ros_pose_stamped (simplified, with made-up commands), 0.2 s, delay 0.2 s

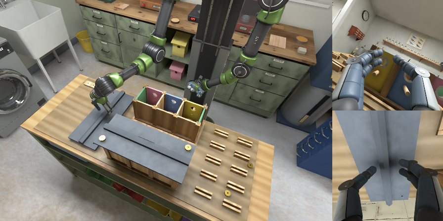R 561 -420 90, 1 0 -100, -1 100 0, 50, tips 0 -34 145, 12 33 147, -12 33 146. L 247 24 157, 81 33 48, 14 -91 38, 22, tips 0 20 145, 12 -19 147, -12 -19 147. Base. Camera 1029 148 936, -58 -23 -78, -41 91 4
right_pose: {position: {x: 0.5612, y: -0.4203, z: 0.0900}, orientation: {x: -0.003, y: 1.000, z: 0.001, w: 0.003}}
right_gripper: {position: 0.0498}
right_thumb: {thumb_x: 0.0000, thumb_y: -0.0340, thumb_z: 0.1452}
right_index: {index_x: 0.0115, index_y: 0.0328, index_z: 0.1466}
right_middle: {middle_x: -0.0115, middle_y: 0.0330, middle_z: 0.1461}
left_pose: {position: {x: 0.2467, y: 0.0245, z: 0.1572}, orientation: {x: 0.467, y: 0.208, z: 0.859, w: 0.029}}
left_gripper: {position: 0.0222}
left_thumb: {thumb_x: 0.0000, thumb_y: 0.0204, thumb_z: 0.1453}
left_index: {index_x: 0.0115, index_y: -0.0188, index_z: 0.1469}
left_middle: {middle_x: -0.0115, middle_y: -0.0190, middle_z: 0.1468}
base: {forward: 0.0000, left: 0.0000, turn_left: 0.000}

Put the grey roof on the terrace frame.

right_pose: {position: {x: 0.5624, y: -0.4220, z: 0.0890}, orientation: {x: -0.004, y: 1.000, z: 0.002, w: 0.003}}
right_gripper: {position: 0.0500}
right_thumb: {thumb_x: 0.0000, thumb_y: -0.0346, thumb_z: 0.1452}
right_index: {index_x: 0.0115, index_y: 0.0330, index_z: 0.1466}
right_middle: {middle_x: -0.0115, middle_y: 0.0327, middle_z: 0.1460}
left_pose: {position: {x: 0.2460, y: 0.0248, z: 0.1574}, orientation: {x: 0.467, y: 0.209, z: 0.859, w: 0.029}}
left_gripper: {position: 0.0221}
left_index: {index_x: 0.0115, index_y: -0.0189, index_z: 0.1469}
left_middle: {middle_x: -0.0115, middle_y: -0.0191, middle_z: 0.1467}
